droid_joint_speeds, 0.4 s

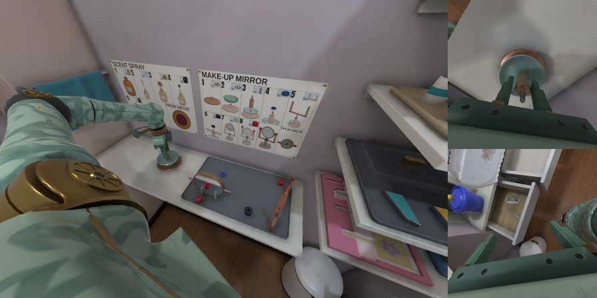R joints 109 22 -147 134 103 -88 86, 262 -271 953, -4 -54 -84, -75 57 -33, 110. L joints 34 95 -56 87 117 -75 156, 317 619 971, 1 1 -100, 62 79 1, 36. Torso joints 410. Base. Head 42 41. Camera 106 57 1455, 56 51 -65, 67 -74 0

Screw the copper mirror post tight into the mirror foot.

[0.00, 0.00, 0.00, 0.00, 0.00, 0.00, 0.00, 0.00, -0.01, 0.01, -0.01, 0.00, 0.00, 0.01, 0.00, 0.81, 0.000, 0.000, 0.000, 0.000, 0.00, 0.00]
